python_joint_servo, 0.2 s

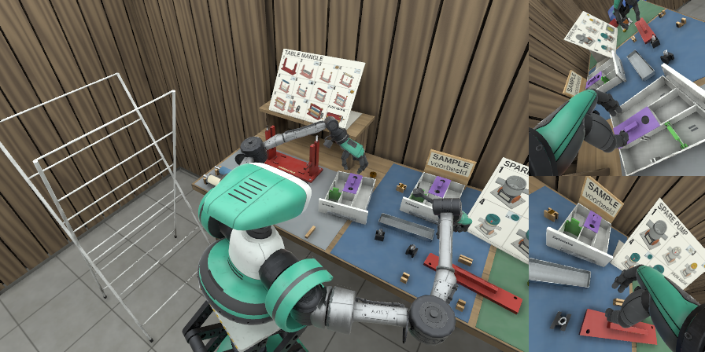R joints 109 55 -81 89 -108 74 -145, 645 -272 127, 0 0 -100, 100 0 0, 40, tips 15 19 125, 24 74 125, 6 74 125, -10 40 66, -22 39 59. L joints 112 40 -85 69 111 -69 -33, 652 155 138, 4 0 -100, -49 87 -2, 40, tips 15 -19 124, 24 -74 125, 7 -75 125, -10 -40 66, -21 -39 60. Torso joints 171. Base. Camera -231 -565 1022, 40 66 -63, 82 -57 -7
right.servo_j([1.900, 0.961, -1.416, 1.557, -1.879, 1.284, -2.528])
right.gripper.move(0.040)
right.move_thumb(0.015, 0.019, 0.125)
right.move_index(0.024, 0.074, 0.125)
right.move_middle(0.006, 0.074, 0.125)
right.move_ring(-0.010, 0.040, 0.066)
right.move_little(-0.022, 0.039, 0.059)
left.servo_j([1.949, 0.694, -1.477, 1.201, 1.933, -1.208, -0.579])
left.gripper.move(0.040)
left.move_thumb(0.015, -0.019, 0.124)
left.move_index(0.024, -0.074, 0.125)
left.move_middle(0.007, -0.075, 0.125)
left.move_ring(-0.010, -0.040, 0.066)
left.move_little(-0.021, -0.039, 0.060)
torso.move(0.171)
base.move(0.000, 0.000, 0.000)

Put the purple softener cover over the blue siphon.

right.servo_j([1.899, 0.960, -1.417, 1.556, -1.880, 1.283, -2.527])
right.move_index(0.024, 0.073, 0.125)
right.move_ring(-0.010, 0.041, 0.065)
right.move_little(-0.021, 0.039, 0.060)
left.servo_j([2.026, 0.791, -1.498, 1.336, 1.965, -1.240, -0.516])
left.move_little(-0.021, -0.039, 0.059)
